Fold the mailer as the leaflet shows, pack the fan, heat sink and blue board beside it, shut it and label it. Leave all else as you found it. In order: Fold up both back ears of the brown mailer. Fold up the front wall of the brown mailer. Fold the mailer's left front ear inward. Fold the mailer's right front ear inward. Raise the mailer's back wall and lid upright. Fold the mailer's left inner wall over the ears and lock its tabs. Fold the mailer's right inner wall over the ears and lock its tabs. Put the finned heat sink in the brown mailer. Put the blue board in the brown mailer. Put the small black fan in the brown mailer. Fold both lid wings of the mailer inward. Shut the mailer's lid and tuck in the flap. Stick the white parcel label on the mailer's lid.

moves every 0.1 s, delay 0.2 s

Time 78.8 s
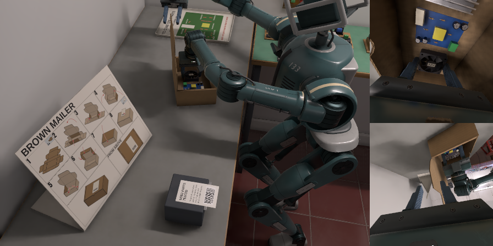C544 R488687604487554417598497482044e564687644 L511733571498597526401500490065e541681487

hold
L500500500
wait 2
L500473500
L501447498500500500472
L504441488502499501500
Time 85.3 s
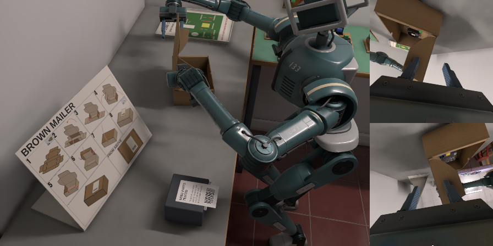C544 R490696586498553415600500497061e561692642 L497697523480553582403501476060e553688421

R504500473 L499501526
R503500479500499500483 L499500521501500500487
R501500485 L499500516
R498500491500501500483 L497501510500500500490
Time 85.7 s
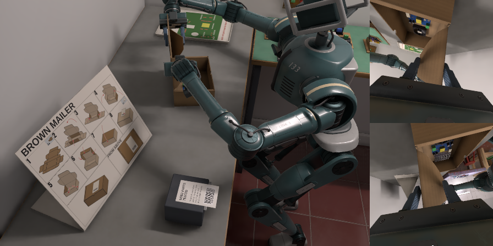C544 R493696573509553416599500511055e556691638 L497697536492553584401501490055e546689433

R495501496 L494500504500500501490
R494500499500500500490 L493500500500500501490
R494500499500500500490 L493500499500499500481
R495500499499500500490 L494500499500499500490
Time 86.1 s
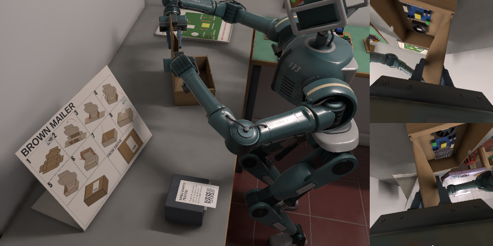C544 R492696568509553416599500510029e555692636 L496697541492553585400500490033e545689437

R497500500500500500481 L497500499500500500491
R499500500 L498500499500500500484
R499500500500500500500
hold
